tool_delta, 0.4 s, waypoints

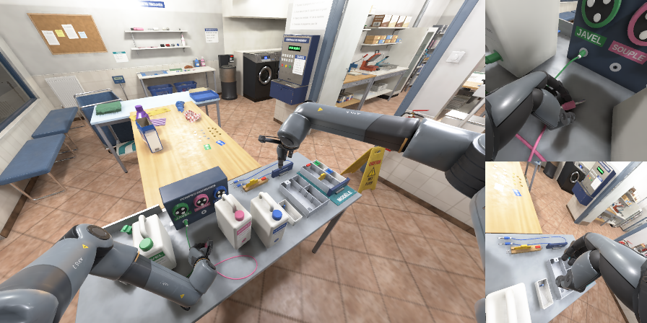R 158 419 514, 1 100 0, 28 0 96, 34, tips 17 22 124, 26 72 124, 6 72 124, -13 40 67. L -172 793 331, 29 73 62, 96 -22 -19, 12, tips 16 -26 123, 25 -66 124, 6 -44 69, -13 -41 62. Base. Camera 1687, 0 63 77, 100 0 0

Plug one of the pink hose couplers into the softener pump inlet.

R500500500500500500499t500499499i500500500m500500500r500500499 L503501497500500500503t500501500i500495501m500500505r500500504 B500500500
